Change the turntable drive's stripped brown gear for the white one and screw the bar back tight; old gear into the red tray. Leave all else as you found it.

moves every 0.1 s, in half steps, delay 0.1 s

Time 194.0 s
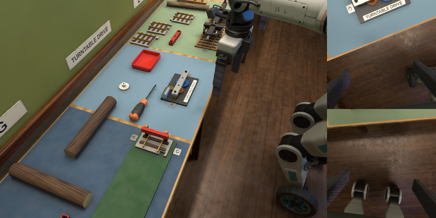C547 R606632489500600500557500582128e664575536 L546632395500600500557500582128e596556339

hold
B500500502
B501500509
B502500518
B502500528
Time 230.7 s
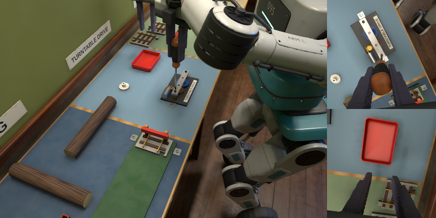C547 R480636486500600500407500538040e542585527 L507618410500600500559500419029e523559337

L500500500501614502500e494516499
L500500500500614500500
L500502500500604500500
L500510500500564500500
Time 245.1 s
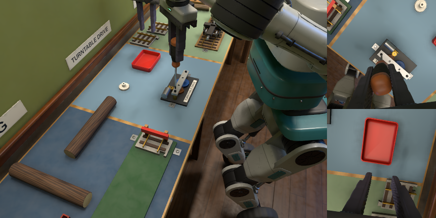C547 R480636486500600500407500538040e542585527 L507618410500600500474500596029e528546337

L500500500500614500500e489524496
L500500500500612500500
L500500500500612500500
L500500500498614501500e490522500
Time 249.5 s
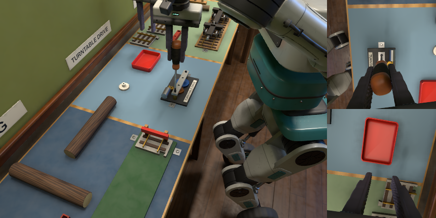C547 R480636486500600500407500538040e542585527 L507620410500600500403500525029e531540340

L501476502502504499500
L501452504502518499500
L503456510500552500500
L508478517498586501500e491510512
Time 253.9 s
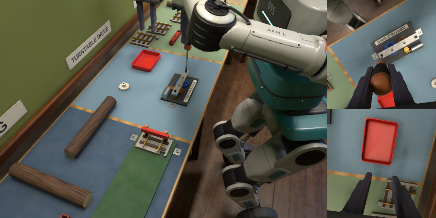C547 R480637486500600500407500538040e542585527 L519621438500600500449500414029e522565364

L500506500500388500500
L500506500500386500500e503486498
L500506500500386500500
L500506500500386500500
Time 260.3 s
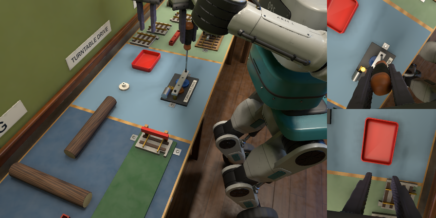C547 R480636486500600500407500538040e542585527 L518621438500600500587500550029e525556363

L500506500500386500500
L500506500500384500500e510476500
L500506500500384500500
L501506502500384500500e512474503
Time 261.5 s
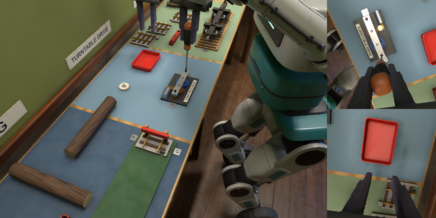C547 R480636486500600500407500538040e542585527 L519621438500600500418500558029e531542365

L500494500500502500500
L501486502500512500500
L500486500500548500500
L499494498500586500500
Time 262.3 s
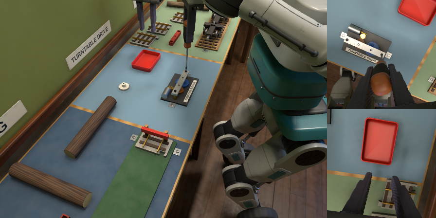C547 R480636486500600500407500538040e542585527 L519619438500600500503500600029e527549363

L498500501500614500500e490522500
L500502500500612500500
L501500502500612500500
L501500502500614500500e493520500
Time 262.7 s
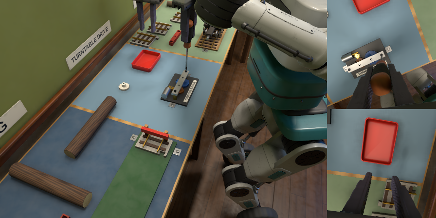C547 R480636486500600500407500538040e542584527 L518619438501600500577499564029e525554363

L500500500501614502500
L500500500501612502500
L500500500498612501500e495518504
L501502502498614501500
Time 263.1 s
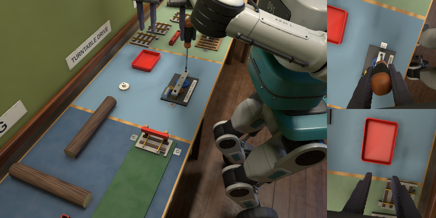C547 R480636486500600500407500538040e542585527 L518619438500600500599500483029e524559364

L501500502500614500500e497512500
L500500500500614500500
L500500500501612502500
L500500500500612500500e497512502
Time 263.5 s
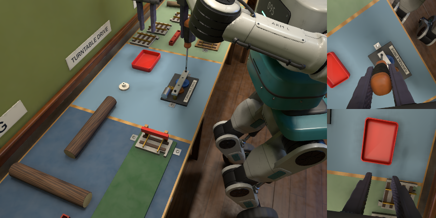C547 R480636486500600500407500538040e542585527 L519619439500600500552500415029e523562364

L500500500500614500500
L502500499500614500500
L502500499500614500500e497512500
L500502500500606500500
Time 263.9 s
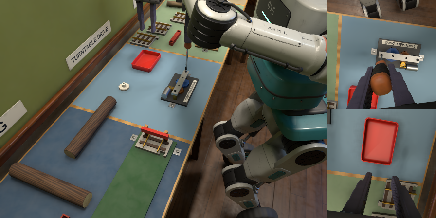C547 R480636486500600500407500538040e542584527 L519619438500600500469500405029e522565364

L500510500500566500500
L500516500500514500500
L500512500500456500500
L500506500500410500500e502490496
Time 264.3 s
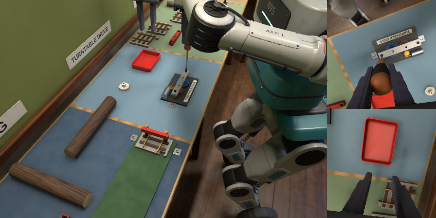C547 R480636486500600500407500538040e542584527 L519621438500600500455500410029e522567365

L500506500500390500500
L500506500500386500500
L500506500500384500500e502490499
L500506500500384500500
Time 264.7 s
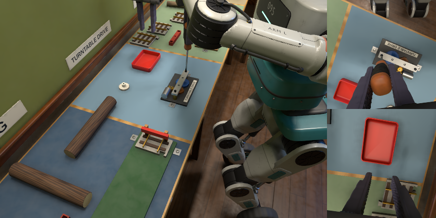C547 R480636486500600500407500538040e542585527 L519621438500600500537500407029e522564364

L498506501502384499500e503486498
L498506501500384497500
L500506500500386500500
L500506500500386500500e504482499
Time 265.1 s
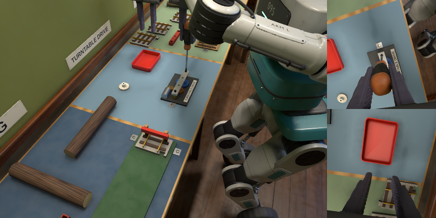C547 R480636486500600500407500538040e542585527 L519621438500600500594500467029e523561364

L500506500500384500500
L500506500502384499500
L500506500500384500500e506480498
L500506500500384500500
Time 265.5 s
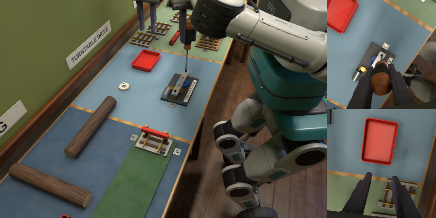C547 R480636486500600500407500538040e542585527 L518621438500600500587500550029e524557363

L500506500500386500500e508478501
L500506500500386500500
L500506500502384499500e508478501
L500506500500384500500
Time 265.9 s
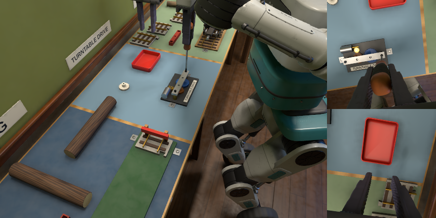C547 R480636486500600500407500538040e542585527 L518621438500600500520500598029e526552363

L501506502500384500500
L501506502500386500500e514474505
L501506502500386500500
L501506502500392500500
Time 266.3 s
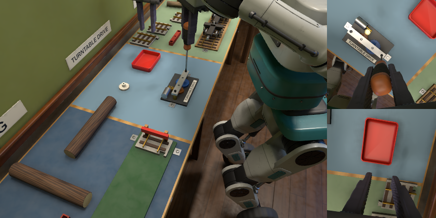C547 R480636486500600500407500538040e542585527 L519621438500600500439500579029e529546364

L500506500500432500500e510482503
L500506500502474499500
hold
hold
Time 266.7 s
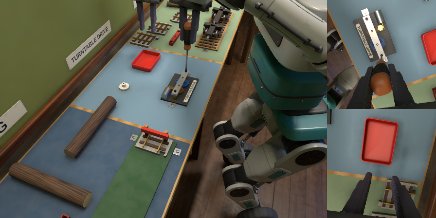C547 R480636486500600500407500538040e542584527 L519621438500600500418500557029e530544364

L501494502500502500500
L501486502500512500500
L500486500500548500500
L499494498500586500500
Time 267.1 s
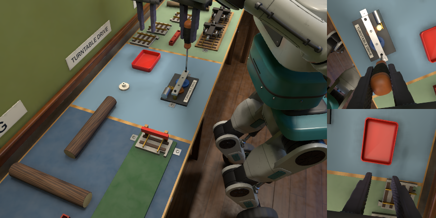C547 R480636486500600500407500538040e542584527 L519619438500600500429500570029e530545364

L498498501500606500500e489522498
L498500501500612500500
L500500500500612500500
L500500500500612500500e490522497
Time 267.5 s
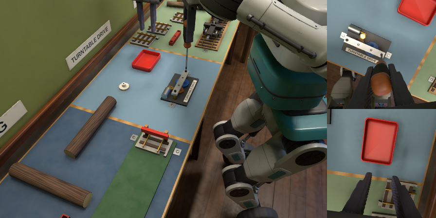C547 R480636486500600500407500538040e542585527 L519618438500600500503500600029e527551363

L500500500500612500500
L500500500500614500500
L500500500500614500500e493518500
L500502500501614502500
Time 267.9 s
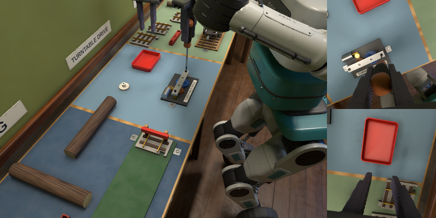C547 R480636486500600500407500538040e542585527 L518618438501600500577499563029e525555363

L501500502501612502500
L501500502500612500500e495516504
L500500503498614501500
L500500500500614503500
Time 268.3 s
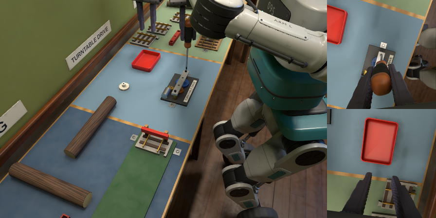C547 R480636486500600500407500538040e542585527 L518619439500600500599500483029e523559364

L500500500500612500500e496516501
L500500500500612500500
L500500500500614500500
L502500499500614500500e497512500
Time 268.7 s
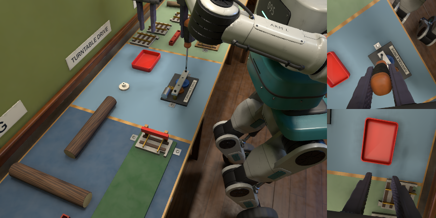C547 R480636486500600500407500538040e542585527 L519619439500600500552500414029e522563364

L500500500500614500500
L500500500500614500500
L500502500500612500500e498508501
L500502500501604502500e500496497
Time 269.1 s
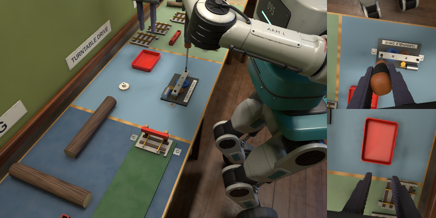C547 R480637486500600500407500538040e542585527 L519619438500600500469500405029e522566365

L500508500501566502500e501492494
L502516499500516500500e501492494
L500512500500456497500e502488499
L500506500500410500500
